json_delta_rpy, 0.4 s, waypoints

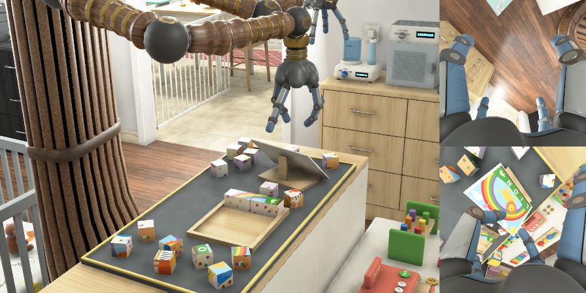R 715 -40 210, 2 0 -100, 97 -25 2, 47, tips 0 -33 179, 144 0 159, 0 33 179, -146 0 158. L 574 756 289, 0 0 -100, 0 -100 0, 195, tips 0 110 179, 110 0 179, 0 -110 179, -110 0 179. Base. Camera 1180 -1656 801, -38 85 -37, 92 39 -4

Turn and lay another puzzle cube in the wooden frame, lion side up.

{"right": {"position": {"x": -60.3, "y": -99.9, "z": 38.8}, "rotation": {"roll": -0.2, "pitch": 1.2, "yaw": 29.6}, "thumb": {"thumb_x": 0.0, "thumb_y": -0.1, "thumb_z": 0.0}, "index": {"index_x": 2.5, "index_y": 0.0, "index_z": -2.5}, "middle": {"middle_x": 0.0, "middle_y": 0.1, "middle_z": 0.0}, "ring": {"ring_x": 0.0, "ring_y": 0.0, "ring_z": -0.1}}, "left": {"position": {"x": 0.1, "y": -0.3, "z": 0.2}, "rotation": {"roll": 0.1, "pitch": 0.0, "yaw": 0.0}}, "base": {"forward": 0.0, "left": 0.1, "turn_left": 0.0}}
